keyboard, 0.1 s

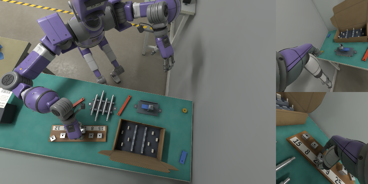R -270 774 15, 0 100 0, 21 0 -98, 23, tips 15 20 124, 15 73 125, 6 43 74, -10 40 66. L 149 553 360, 0 100 0, -57 0 82, 96, tips 15 12 123, 21 -106 124, 4 -106 125, -13 -107 122. Base. Camera 801, 6 94 32, 100 -7 0

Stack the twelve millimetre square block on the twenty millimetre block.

R> x4 thumb 0 4 0 index 0 -5 0
